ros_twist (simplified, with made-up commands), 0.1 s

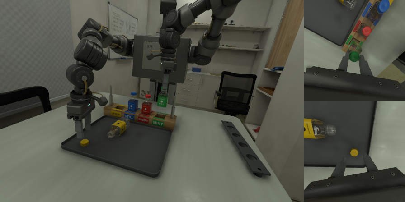R 659 -124 65, 0 0 -100, 96 27 0, 50. L 363 103 215, 0 0 -100, -95 -32 0, 30. Base. Camera 1042 237 370, -91 -25 -33, -30 95 9

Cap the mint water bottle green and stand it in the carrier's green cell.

right_twist: {linear: {x: -0.002, y: -0.001, z: -0.114}, angular: {x: 0.00, y: 0.00, z: 0.00}}
right_gripper: {position: 0.050}
left_twist: {linear: {x: -0.002, y: -0.005, z: -0.094}, angular: {x: 0.00, y: 0.00, z: 0.00}}
left_gripper: {position: 0.000}
cmd_vel: {linear: {x: 0.000, y: 0.000}, angular: {z: 0.00}}
